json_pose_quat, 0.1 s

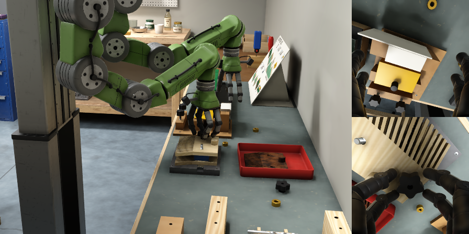R 366 123 87, -1 0 -100, -70 72 1, 35, tips 19 -26 146, 18 26 147, -18 27 147, -18 -26 147. L 443 407 144, 0 0 -100, 32 -95 0, 126, tips 18 74 147, 18 -74 147, -18 -74 147, -18 74 147. Base. Camera 444 -1295 620, -11 94 -32, 99 12 1
{"right": {"position": [0.366, 0.123, 0.087], "rotation": [0.003, 0.377, -0.926, -0.002], "gripper": 0.035, "thumb": [0.019, -0.026, 0.146], "index": [0.018, 0.026, 0.147], "middle": [-0.018, 0.027, 0.147], "ring": [-0.018, -0.026, 0.147]}, "left": {"position": [0.443, 0.407, 0.144], "rotation": [0.001, -0.987, -0.163, -0.001], "gripper": 0.126, "thumb": [0.018, 0.074, 0.147], "index": [0.018, -0.074, 0.147], "middle": [-0.018, -0.074, 0.147], "ring": [-0.018, 0.074, 0.147]}, "base": [0.000, 0.000, 0.000]}

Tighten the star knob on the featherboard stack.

{"right": {"rotation": [0.000, 0.590, -0.807, 0.000], "gripper": 0.036, "thumb": [0.019, -0.025, 0.146]}}
